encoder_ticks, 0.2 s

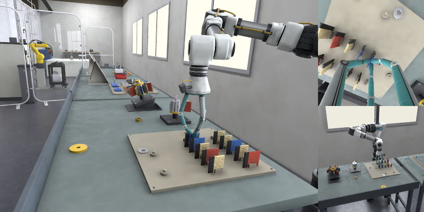R joints 109 36 -116 115 95 -70 160, 538 -109 898, 0 0 -100, 10 -100 0, 2, tips 0 -9 199, 4 3 200, -7 5 199. Torso joints 342. Base. Camera 809 557 1179, -20 -95 -25, -98 20 4
3283,2457,732,3355,3132,1248,3864,2,0,-9,199,4,3,200,-7,5,199,342,0,0,2048

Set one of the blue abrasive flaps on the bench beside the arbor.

3293,2459,740,3358,3144,1238,3862,9,0,9,191,-14,-8,190,13,-7,189,343,0,0,2048
